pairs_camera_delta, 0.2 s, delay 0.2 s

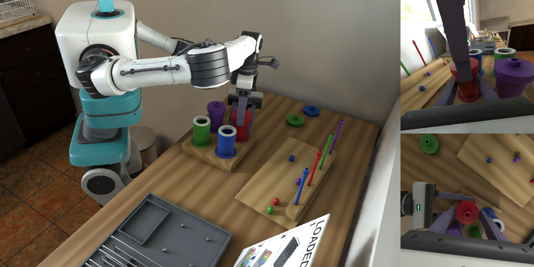R 143 -65 1049, -1 79 62, -20 60 -77, 78. L 142 -17 1079, -22 82 -53, -97 -15 17, 55. Base. Camera 1578, 1 -79 -62

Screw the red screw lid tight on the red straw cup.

R: position x=+0 y=+0 z=-1 rotation rx=+0.4 ry=-37.6 rz=-29.9 | L: position x=+0 y=+0 z=+0 rotation rx=-0.1 ry=+0.0 rz=+0.0 grip=-10 | base forward=+0 left=+0 turn_left=+0.0
